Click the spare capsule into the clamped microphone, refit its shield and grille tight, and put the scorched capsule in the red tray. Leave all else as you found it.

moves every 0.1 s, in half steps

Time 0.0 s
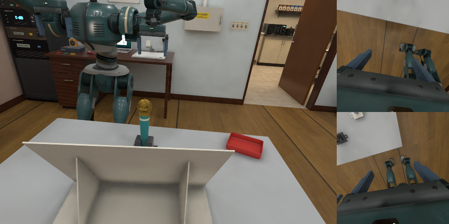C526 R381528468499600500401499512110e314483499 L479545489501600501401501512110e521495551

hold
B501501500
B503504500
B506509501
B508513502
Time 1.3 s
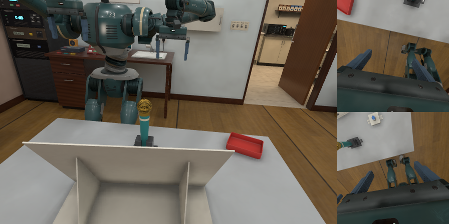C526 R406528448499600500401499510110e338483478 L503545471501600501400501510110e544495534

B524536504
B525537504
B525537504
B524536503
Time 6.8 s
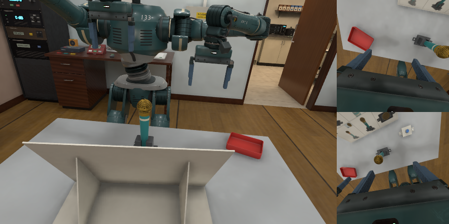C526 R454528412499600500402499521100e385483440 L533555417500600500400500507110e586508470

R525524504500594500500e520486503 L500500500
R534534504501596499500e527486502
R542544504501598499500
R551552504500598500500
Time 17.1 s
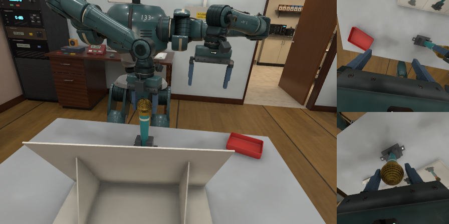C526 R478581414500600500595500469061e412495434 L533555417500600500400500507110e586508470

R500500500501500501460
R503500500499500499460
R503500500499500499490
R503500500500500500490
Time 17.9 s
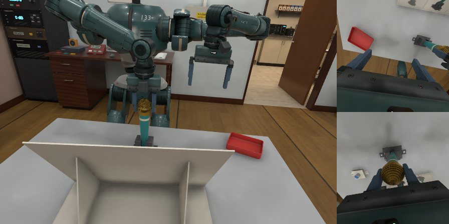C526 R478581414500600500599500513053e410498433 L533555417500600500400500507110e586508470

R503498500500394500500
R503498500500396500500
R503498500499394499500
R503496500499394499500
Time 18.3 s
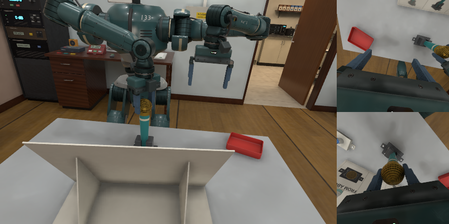C526 R478581414500600500560500580053e409502432 L533555417500600500400500507110e586508470

R503496500499394499500
R503496500499394499500
R503496500499394499500e499506499
R503496500499394499500
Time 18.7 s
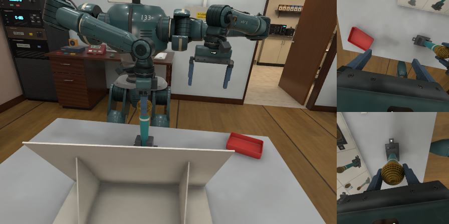C526 R478581414500600500483500599053e408505431 L533555417500600500400500507110e586508470

R501496499499394499500
R501494499499394499500
R501494499499396499500
R501494499499396499500
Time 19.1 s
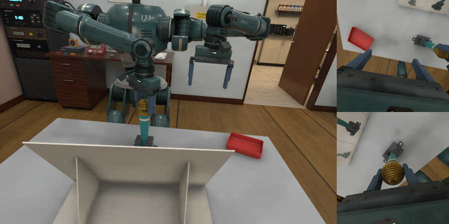C526 R478581414499600501417499556053e407508431 L533555417500600500400500507110e586508470

R501494499499396499500
R501494499497396497500
R501494499497396497500
R501494499499396499500e497500500
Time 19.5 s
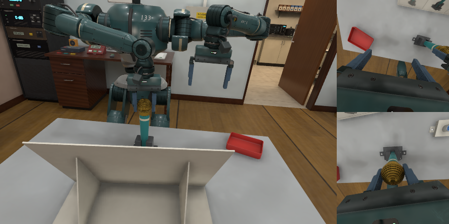C526 R478581414499600500402499479053e406510431 L533555417500600500400500507110e586508470

R501494499500394500500
R501492499500394500500
R501492499499418499500
R501492499499464499500
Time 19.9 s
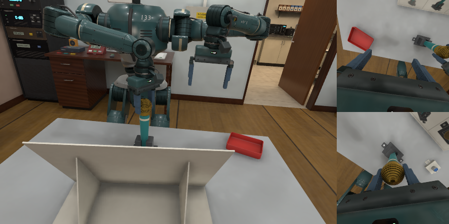C526 R478581414500600500438500422053e406511430 L533555417500600500400500507110e586508470

hold
R501492499500500500500
hold
hold
R501492499500500500510
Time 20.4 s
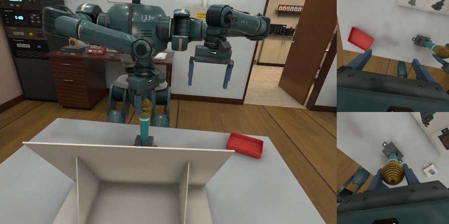C526 R478581414500600500445500416053e406511430 L533555417500600500400500507110e586508470

hold
hold
hold
R499504501500526500500
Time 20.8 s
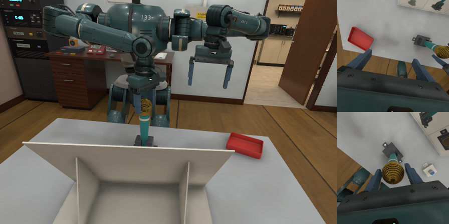C526 R478580414500600500446500416063e406511430 L533555417500600500400500507110e586508470

R499502501500568500500
R500500500501596499500
R500502500503604500500
R500502500501606501500e503484503
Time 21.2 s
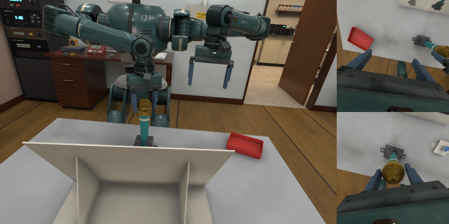C526 R478580414500600500406500466063e406510430 L533555417500600500400500507110e586508470

R500500500500604500500
R500500500500604500500
R500500500501606499500
R501500501501604499500
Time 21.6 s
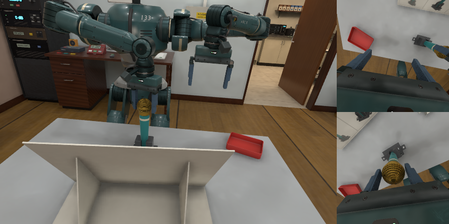C526 R478580414500600500411500545063e407507431 L533555417500600500400500507110e586508470

R500500500501604501500
R500500500501606501500
R500500500500604500500
R500502503500604500500
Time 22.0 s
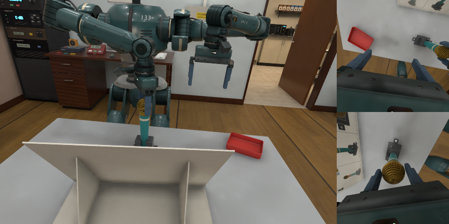C526 R478580414500600500470500595063e407506431 L533555417500600500400500507110e586508470

R501502501500606500500e506484503
R500500500500604500500
R500500500501604499500
R500502500501606499500
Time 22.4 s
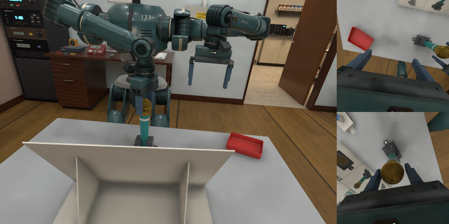C526 R478581414500600500548500588063e408503432 L533555417500600500400500507110e586508470

R500500500500606500500
R500500500501604501500e508480506
R500500500501604501500
R501500499500604500500
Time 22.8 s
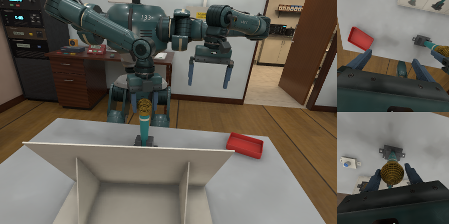C526 R478581414500600500596500526063e410499433 L533555417500600500400500507110e586508470

R500500500500606500500
R500500500500580500500
R501500501501536499500
R500500500
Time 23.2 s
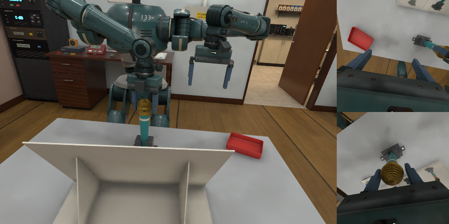C526 R478581414500600500595500470063e411496434 L533555417500600500400500507110e586508470

R500500500500500500500
R500500500500500500460
R500500500500500500460
R500500500500500500460
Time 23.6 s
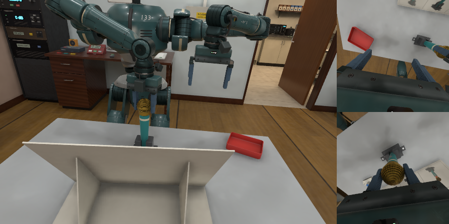C526 R478581414500600500595500469054e411496434 L533555417500600500400500507110e586508470

R501500499500500500490
R501500499500476500490
R501500499500432500490
R501498499499404499500
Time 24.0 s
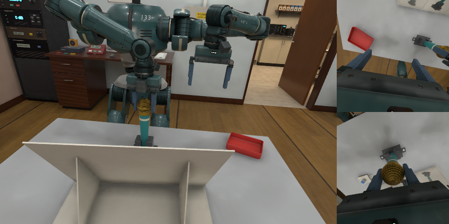C526 R478581415500600500600500493053e410498433 L533555417500600500400500507110e586508470

R503498497499396499500
R503498497499394499500
R503498497499394499500e497510497
R503498497499394499500
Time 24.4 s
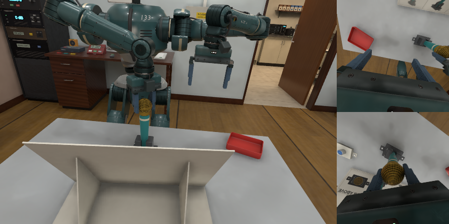C526 R478581415499600501574500567053e409501432 L533555417500600500400500507110e586508470

R504498499499394499500
R504496499499394499500
R504496499499394499500
R504496499499396499500
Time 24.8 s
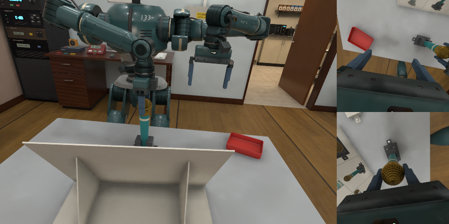C526 R478581414499600501504500600053e408504431 L533555417500600500400500507110e586508470

R504496499499394499500
R504496499499394499500
R504496499499394499500
R503494500499392499500
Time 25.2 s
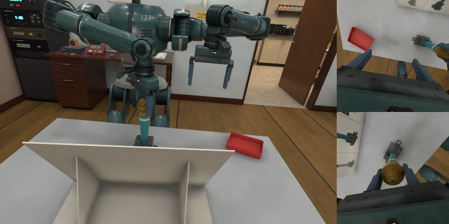C526 R478581414499600500430499572053e407507431 L533555417500600500400500507110e586508470

R503494500499394496500e496502498
R503494500500396497500
R503494500499396499500
R503494500499396499500
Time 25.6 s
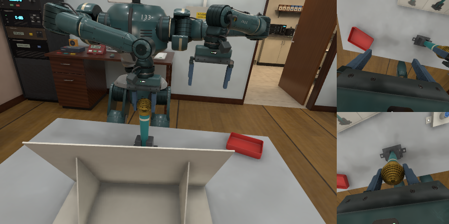C526 R478580414499600501400499508053e407509431 L533555417500600500400500507110e586508470

R503494500499396499500
R503494500499396499500
R500494500500396497500
R500492500500420497500
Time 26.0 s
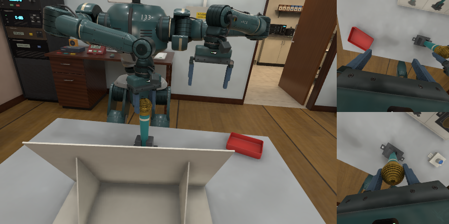C526 R478580414500600500432500427053e406511430 L533555417500600500400500507110e586508470

R500494500499460499500
hold
R500494500500500500500
hold
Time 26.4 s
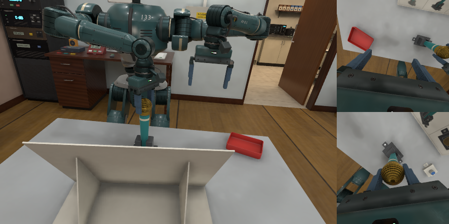C526 R478580414500600500445500416053e406512430 L533555417500600500400500507110e586508470

R500494500500500500510
hold
hold
hold
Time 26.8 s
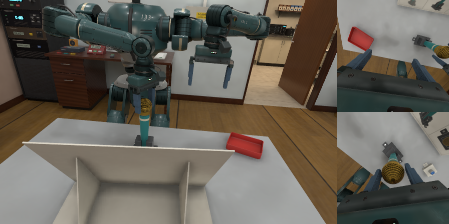C526 R478579414500600500446500416063e405511430 L533555417500600500400500507110e586508470

R500502500500526500500
R500502500501568501500
R500500500501596501500
R500500500500602500500e501488501
